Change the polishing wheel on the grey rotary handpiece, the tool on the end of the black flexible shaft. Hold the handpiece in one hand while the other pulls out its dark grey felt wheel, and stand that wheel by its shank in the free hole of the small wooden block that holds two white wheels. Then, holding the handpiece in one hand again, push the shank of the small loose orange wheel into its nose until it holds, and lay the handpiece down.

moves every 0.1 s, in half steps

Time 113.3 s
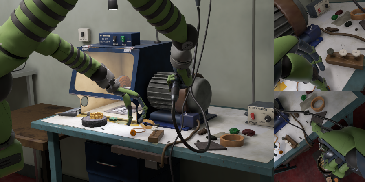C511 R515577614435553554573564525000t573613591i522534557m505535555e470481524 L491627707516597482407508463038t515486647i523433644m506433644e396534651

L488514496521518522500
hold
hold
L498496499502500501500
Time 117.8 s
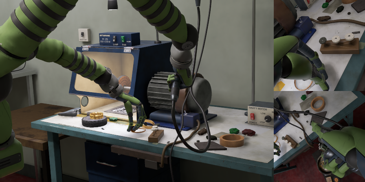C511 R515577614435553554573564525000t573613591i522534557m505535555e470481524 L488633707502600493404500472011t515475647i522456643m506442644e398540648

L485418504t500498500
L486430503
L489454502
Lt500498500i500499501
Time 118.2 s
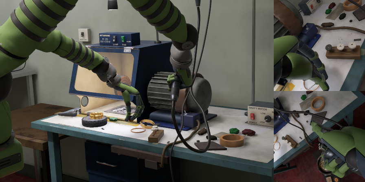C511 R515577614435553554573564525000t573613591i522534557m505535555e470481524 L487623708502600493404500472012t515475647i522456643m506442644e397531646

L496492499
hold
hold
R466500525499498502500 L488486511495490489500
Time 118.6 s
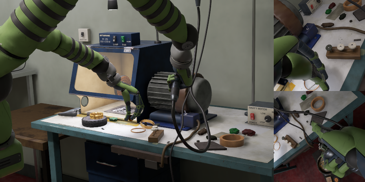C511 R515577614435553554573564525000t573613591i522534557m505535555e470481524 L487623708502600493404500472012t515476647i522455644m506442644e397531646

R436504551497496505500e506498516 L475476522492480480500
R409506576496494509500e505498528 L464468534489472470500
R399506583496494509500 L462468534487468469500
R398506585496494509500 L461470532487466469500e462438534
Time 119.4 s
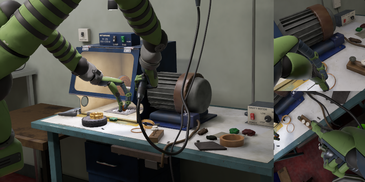C511 R486579638425547547563572529000t573613591i522534557m505535555e471480534 L479614717536592487423521440012t515476647i522455644m506442644e388513654

R396508584495494511500 L463478525487462476500
R398506585496494509500 L466478525486462478500
R396508584496494509500 L464480524486460478500
R396508584496494509500 L466480525485460480500
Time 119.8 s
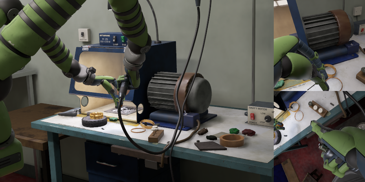C511 R469581651421543543557577529000t573613591i522534557m505535555e472482544 L474611721549586489440524423012t515476647i522455644m506442644e386509653

R398508585496494509500 L465482522484460481500
R400510584496494509500 L468482519481460482500e507490476
R409516583496494509500 L468484519480460484500e507492476
R418524580496494509500 L470486516480460484500e507492476
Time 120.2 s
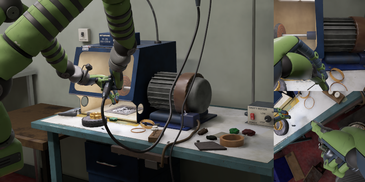C511 R456583663417539540552580530000t573613591i522534557m505535555e473484555 L471608724559580491458521412012t515476647i522455644m506442644e387506649

R431530579498494511500 L471488517480460486500
R442538577498494511500 L471490517479460488500
R452546576496494509500 L473490515479460488500
R459552574497494508500 L471490514476460489500
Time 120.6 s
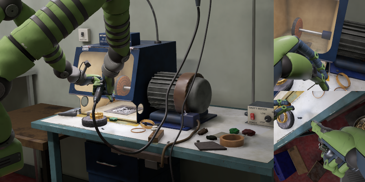C511 R446588675413534536546583531000t573613591i522534557m505535555e476492568 L467607727566575496480513403012t515476647i522455644m506442644e387504646

R464554573497494508500 L472490512475462490500
R468554570497496508500 L474490513474462489500
R471554567497496508500 L475492512472464491500
R473552564 L476494510471464492500
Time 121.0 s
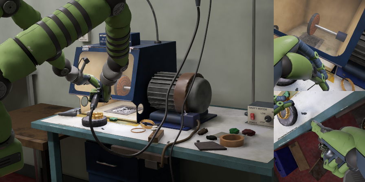C511 R440598688410530532540586532000t573613591i522534557m505535555e477502581 L463605730571570501504497400012t515476647i522455644m506442644e386502645

R478550560498498503500 L476492510471466492500
R481548555 L476492510468466493500
R486546551499500502500 L476494510468468493500
R488544550 L479494510467468492500
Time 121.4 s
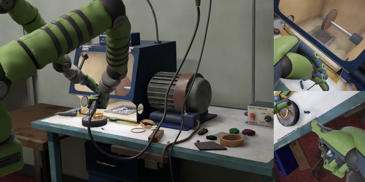C511 R438605696409528531538587532000t573613591i522534557m505535555e477512591 L460604731573568502520482404012t515476647i522455644m506442644e383498648

R489544548 L480494508467470492500
R490542546 L483494507464470492500
R488542545 L482494509464472492500
R491544545 L484496509464472492500
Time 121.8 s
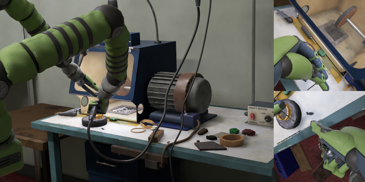C511 R436613705409528531537587532000t573613591i522534557m505535555e475520598 L457604733576565502535461415012t515476647i522455644m506442644e378496653

R491544545e490560539 L483496507462474491500
R491544545e486560541 L487498505462476491500
R492540543e485558539 L487496505461476490500
R493528532e484540533 L489498505461478490500
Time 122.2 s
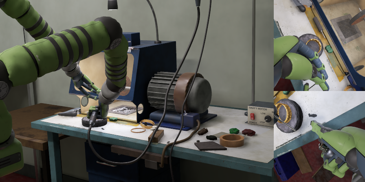C511 R435620711409528531537587531000t573613591i522534557m505535555e473529604 L455603734579561500543445428012t515476647i522455644m506442644e372495660

Re488520521 L492498502464480489500
R497504505 L492502494473486493500
L493506485483492496500
L495508479
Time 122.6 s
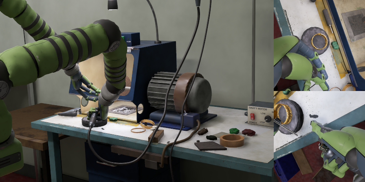C511 R435622713409528531538587531000t573613591i522534557m505535555e472531606 L455604734582558498546432443012t515476647i522455644m506442644e367495666

L493510478
L494510477
L494508477
L495506482
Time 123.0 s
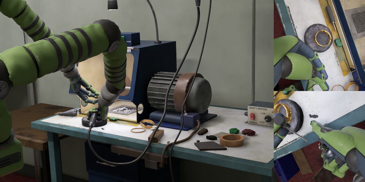C511 R435622713409528531538587531000t573613591i522534557m505535555e472531606 L454606730582557498546431444012t515476647i522455644m506442644e367494665

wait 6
L499498497
hold
hold
L498502496499496497500
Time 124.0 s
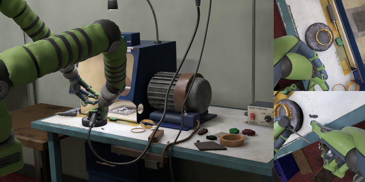C511 R435622713409528531538587531000t573613591i522534557m505535555e472531606 L454606729582557497546432444012t515476647i522455644m506442644e368494664

L497506493501492496500
L497508491501490496500
L497508491501490496500
L497506491
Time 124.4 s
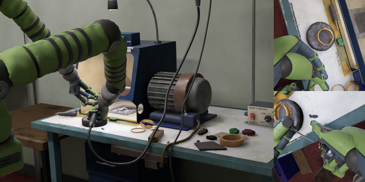C511 R435622713409528531538587531000t573613591i522534557m505535555e472531606 L454607728583556501547431446012t515476647i522455644m506442644e369494663

L497504491
hold
hold
L498498496
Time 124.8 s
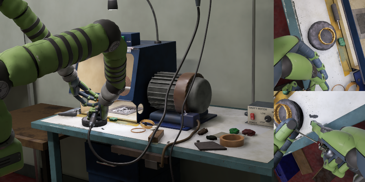C511 R435622713409528531538587531000t573613591i522534557m505535555e472531606 L453608727583555502548430447012t515476647i522455644m506442644e370494662

hold
hold
L498498499
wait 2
L497500498
hold
L496500495
hold
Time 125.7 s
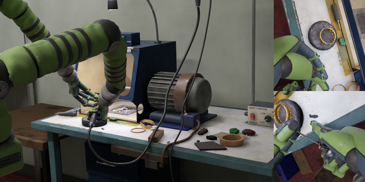C511 R435622713409528531538587531000t573613591i522534557m505535555e472531606 L453608727583555502548430447012t515476647i522455644m506442644e369494662

L497498493
L497500493
L498500492
L498502492
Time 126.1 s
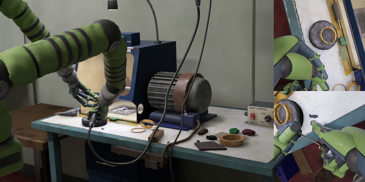C511 R435622713409528531538587531000t573613591i522534557m505535555e472531606 L453608726583555502548430447012t515476647i522455644m506442644e370493662

Lt499497500i500501500
L496500495t500497500i500502499m500502500
L497498498t501497500i500502499
Lm500501500
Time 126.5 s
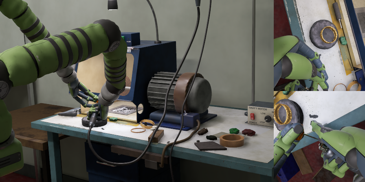C511 R435622713409528531538587531000t573613591i522534557m505535555e472531606 L453609725583555502548430447007t515472647i522457643m506444644e370493661

Lt500498500i500501500m500502500
Lt500498500
L500498500498500499500t500498500i500502500
L500494510487496501500t500497500m500502500
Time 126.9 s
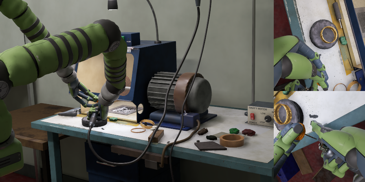C511 R435622713409528531538587531000t573613591i522534557m505535555e472531606 L453609725583555502548430447004t515471647i523458643m506446644e370493662

L502490518476492503500
L502486526468490504500i500502499m500502499
L500486524463488504500e479526548
L501488520462488503500e480530550
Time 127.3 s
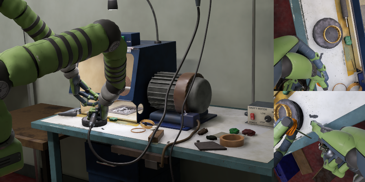C511 R435622713409528531538587531000t573613591i522534557m505535555e472531606 L453608729582557497552423462003t515471647i523458643m506447643e367495667

L500490517461488504500e483534546
L501492513461488504500
L499494509462488505500
L499498504462488505500
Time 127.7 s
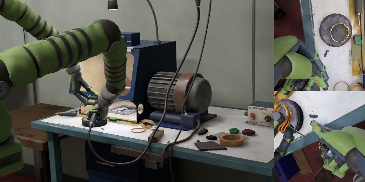C511 R435622713409528531538587531000t573613591i522534557m505535555e472531606 L454607731581558491556419483003t515471647i523459643m506447643e365500673

L499500502462488505500
L498504499461490504500
L496506495463490504500
L496506492473492501500
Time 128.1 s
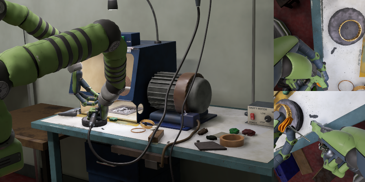C511 R435622713409528531538587531000t573613591i522534557m505535555e472531606 L453608730580557484559419503003t515471647i523459643m506447643e365507678

L496504488
L498502489
hold
L498498496
hold
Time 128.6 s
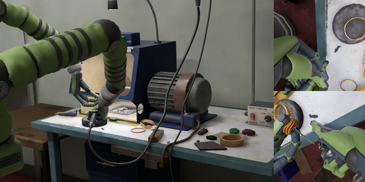C511 R435622713409528531538587531000t573613591i522534557m505535555e472531606 L453608729581556483558419508003t515471647i523459643m506447643e364508679

hold
R497494498505498511500
R494488498508496523500
R494486498512494532500
R494484498512494535500
